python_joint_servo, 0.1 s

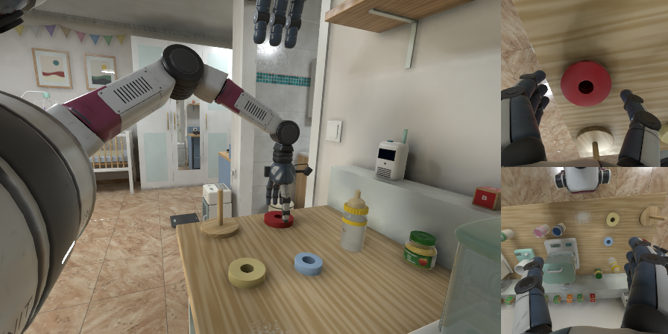R joints 165 5 74 61 -33 -111 -31, 458 -3 431, 0 0 -100, 0 100 0, 126, tips 0 -75 145, 23 74 147, 0 74 147, -23 74 147. L joints 146 27 14 76 -33 -59 82, 655 374 45, 1 0 -100, -26 -97 0, 116, tips 0 67 145, 23 -66 147, 0 -66 147, -23 -66 147. Torso joints 135. Camera 302 -240 324, 37 91 -21, 93 -37 3
right.servo_j([2.876, 0.084, 1.299, 1.071, -0.573, -1.933, -0.540])
right.gripper.move(0.126)
right.move_thumb(0.000, -0.075, 0.145)
right.move_index(0.023, 0.074, 0.147)
right.move_middle(0.000, 0.074, 0.147)
right.move_ring(-0.023, 0.074, 0.147)
left.servo_j([2.553, 0.472, 0.239, 1.335, -0.573, -1.038, 1.424])
left.gripper.move(0.116)
left.move_thumb(0.000, 0.067, 0.145)
left.move_index(0.023, -0.066, 0.147)
left.move_middle(0.000, -0.066, 0.147)
left.move_ring(-0.023, -0.066, 0.147)
torso.move(0.135)

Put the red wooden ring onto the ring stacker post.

right.servo_j([2.879, 0.086, 1.300, 1.074, -0.572, -1.932, -0.537])
left.servo_j([2.556, 0.472, 0.238, 1.339, -0.574, -1.035, 1.425])
left.move_thumb(0.000, 0.068, 0.145)
